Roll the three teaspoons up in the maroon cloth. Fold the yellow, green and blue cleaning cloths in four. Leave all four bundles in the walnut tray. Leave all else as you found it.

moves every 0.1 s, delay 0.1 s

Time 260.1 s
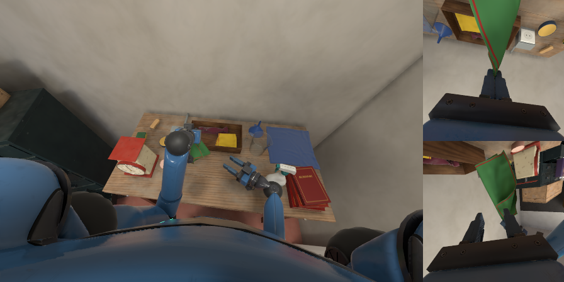C557 R512657323423511562437500422044e544648207 L473629347509568573401501512005e447652260

hold
hold
hold
hold
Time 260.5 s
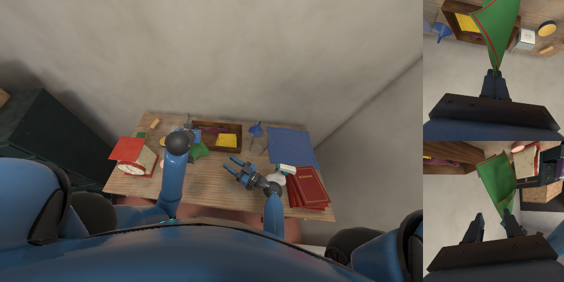C557 R512657323423511562437500422044e544648207 L473629347509568573401501512005e447652260

hold
hold
hold
hold
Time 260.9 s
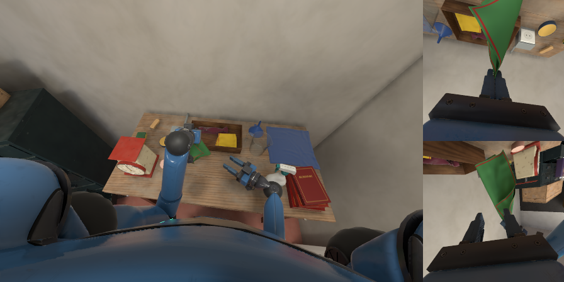C557 R512657323423511562437500422044e544648207 L473629347509568573401501512005e447652260

hold
hold
hold
hold
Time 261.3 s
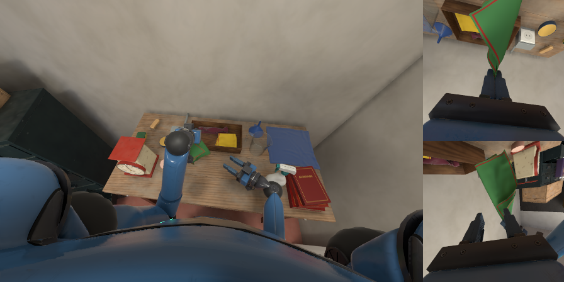C557 R512657323423511562437500422044e544648207 L473629347509568573401500512005e447652260

hold
hold
hold
hold
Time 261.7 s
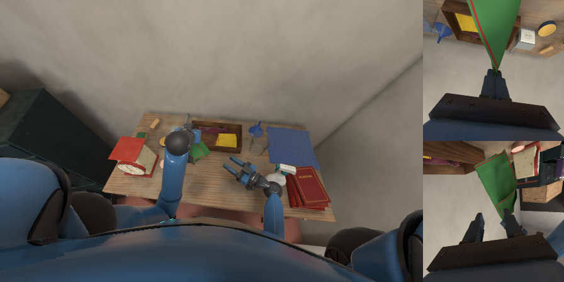C557 R512657323423511562437500422044e544648207 L473629347509568573401501512005e447652260

hold
hold
hold
hold
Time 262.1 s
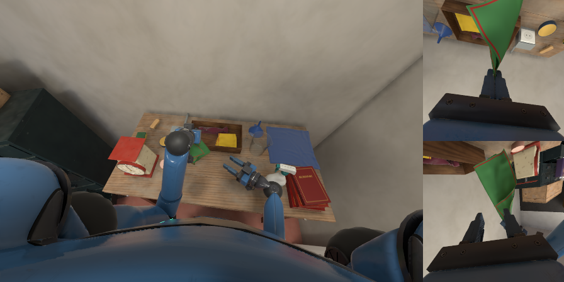C557 R512657323423511562437500422044e544648207 L473629347509568573401501512005e447652260

hold
hold
hold
hold
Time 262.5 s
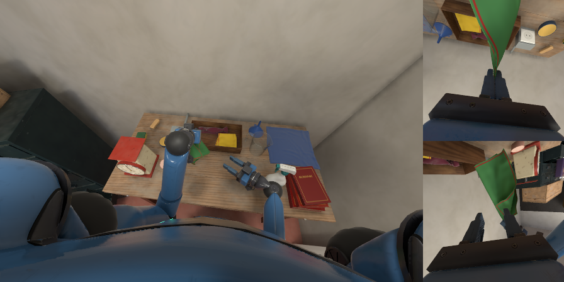C557 R512657323423511562437500422044e544648207 L473629347509568573401501512005e447652260

hold
hold
hold
hold
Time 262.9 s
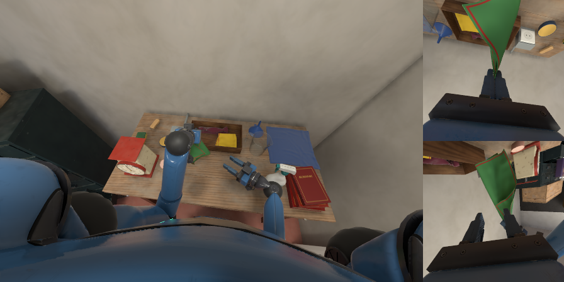C557 R512657323423511562437500422044e544648207 L473629347509568573401501512005e447652260

hold
hold
hold
hold
